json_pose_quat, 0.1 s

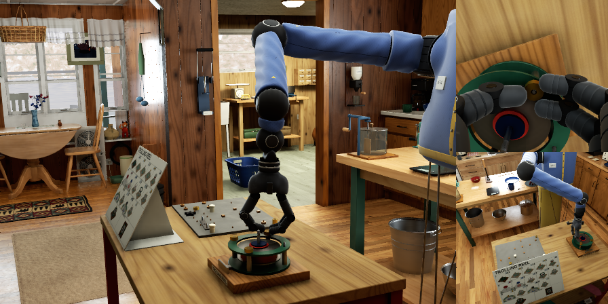R 724 48 934, 5 0 -100, -99 13 -5, 10, tips 0 -17 158, 15 17 161, -15 14 159. Base. Camera 1013 1394 1396, -13 -98 -17, -99 14 -3
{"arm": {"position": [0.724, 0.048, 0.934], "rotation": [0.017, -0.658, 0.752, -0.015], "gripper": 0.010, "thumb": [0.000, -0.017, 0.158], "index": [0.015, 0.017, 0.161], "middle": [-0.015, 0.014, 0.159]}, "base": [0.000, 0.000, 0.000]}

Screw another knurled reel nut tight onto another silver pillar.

{"arm": {"position": [0.723, 0.048, 0.933], "rotation": [0.013, -0.468, 0.883, -0.018], "gripper": 0.000, "thumb": [0.000, -0.013, 0.156], "index": [0.015, 0.012, 0.158], "middle": [-0.015, 0.012, 0.158]}}
